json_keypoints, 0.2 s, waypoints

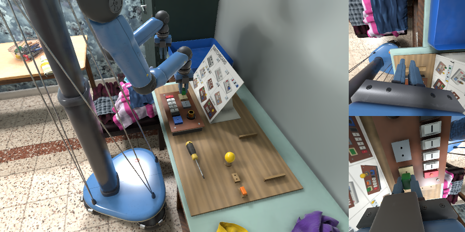R 406 95 905, 0 0 -100, -100 2 0, 21. L 349 338 993, 0 0 -100, 97 -26 0, 13. Base. Camera 111 -872 1681, 18 70 -69, 97 -24 0
{"right": {"points": [405.6, 94.2, 1024.6, 426.3, 94.2, 904.7, 385.2, 94.9, 904.6]}, "left": {"points": [349.4, 337.9, 1113.1, 365.2, 333.6, 993.1, 332.9, 342.3, 993.2]}, "base": [0.0, 0.0, 0.000]}

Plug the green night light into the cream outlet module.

{"right": {"points": [405.8, 94.4, 1023.6, 416.1, 94.5, 903.6, 395.8, 94.8, 903.6]}, "left": {"points": [349.6, 338.3, 1112.7, 365.4, 334.0, 992.7, 333.1, 342.6, 992.8]}, "base": [-0.1, 0.0, 0.000]}
